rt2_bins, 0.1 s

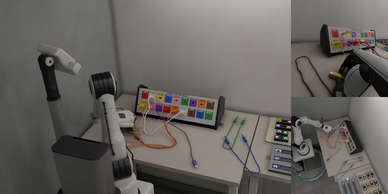R 557 216 0, 41 21 -89, 67 -73 14, 7, tips 25 47 154, 25 88 157, 9 61 105, -14 57 94, -30 55 85. Base. Camera -967 -631 1178, 79 36 -50, 38 -92 -7

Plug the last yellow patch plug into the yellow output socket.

0 128 128 127 130 132 128 234 128 127 128 128 128 128 128 128 128 128 128 128 128 128 128 128 128 128
